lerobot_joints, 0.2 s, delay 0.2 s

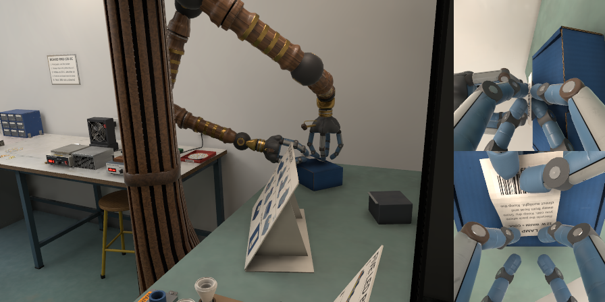R joints 8 53 -93 68 56 -75 6, 635 93 110, 0 0 -100, 50 87 0, 44, tips 0 -32 179, 31 0 179, 0 32 179, -31 0 179. L joints -14 -27 -6 96 9 8 42, 530 60 126, 92 -31 -23, -39 -72 -57, 13, tips 0 16 177, 16 0 179, 1 -17 178, -12 2 176. Torso joints 616. Base. Camera 36 -1544 629, 9 96 -27, 99 -11 -5
{"right_j1.pos": 8.2, "right_j2.pos": 53.3, "right_j3.pos": -93.0, "right_j4.pos": 68.3, "right_j5.pos": 55.9, "right_j6.pos": -75.0, "right_j7.pos": 5.6, "right_grip.pos": 22, "right_thumb_x.pos": 0.0, "right_thumb_y.pos": -31.6, "right_thumb_z.pos": 179.3, "right_index_x.pos": 31.1, "right_index_y.pos": -0.3, "right_index_z.pos": 179.2, "right_middle_x.pos": 0.0, "right_middle_y.pos": 31.6, "right_middle_z.pos": 178.8, "right_ring_x.pos": -31.4, "right_ring_y.pos": -0.4, "right_ring_z.pos": 179.2, "left_j1.pos": -14.3, "left_j2.pos": -26.9, "left_j3.pos": -5.6, "left_j4.pos": 96.2, "left_j5.pos": 9.1, "left_j6.pos": 7.6, "left_j7.pos": 42.4, "left_grip.pos": 7, "left_thumb_x.pos": 0.0, "left_thumb_y.pos": 16.0, "left_thumb_z.pos": 177.0, "left_index_x.pos": 15.9, "left_index_y.pos": 0.4, "left_index_z.pos": 178.8, "left_middle_x.pos": 0.6, "left_middle_y.pos": -16.8, "left_middle_z.pos": 178.2, "left_ring_x.pos": -11.8, "left_ring_y.pos": 2.1, "left_ring_z.pos": 176.1, "t1.pos": 615.8, "forward.pos": 0.0, "left.pos": 0.0, "turn_left.pos": 0.0}

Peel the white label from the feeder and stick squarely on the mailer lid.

{"right_j1.pos": 7.8, "right_j2.pos": 53.0, "right_j3.pos": -92.9, "right_j4.pos": 67.5, "right_j5.pos": 55.8, "right_j6.pos": -74.5, "right_j7.pos": 5.3, "right_grip.pos": 22, "right_thumb_x.pos": 0.0, "right_thumb_y.pos": -31.5, "right_thumb_z.pos": 179.3, "right_index_x.pos": 31.5, "right_index_y.pos": -0.3, "right_index_z.pos": 179.3, "right_middle_x.pos": 0.0, "right_middle_y.pos": 31.4, "right_middle_z.pos": 178.9, "right_ring_x.pos": -31.7, "right_ring_y.pos": -0.4, "right_ring_z.pos": 179.3, "left_j1.pos": -14.3, "left_j2.pos": -26.9, "left_j3.pos": -5.5, "left_j4.pos": 96.1, "left_j5.pos": 9.1, "left_j6.pos": 7.6, "left_j7.pos": 42.4, "left_grip.pos": 11, "left_thumb_x.pos": 0.0, "left_thumb_y.pos": 22.3, "left_thumb_z.pos": 178.6, "left_index_x.pos": 16.0, "left_index_y.pos": 0.4, "left_index_z.pos": 178.0, "left_middle_x.pos": 0.6, "left_middle_y.pos": -18.1, "left_middle_z.pos": 178.3, "left_ring_x.pos": -22.8, "left_ring_y.pos": -1.4, "left_ring_z.pos": 178.9, "t1.pos": 615.6, "forward.pos": 0.1, "left.pos": 0.1, "turn_left.pos": 0.0}
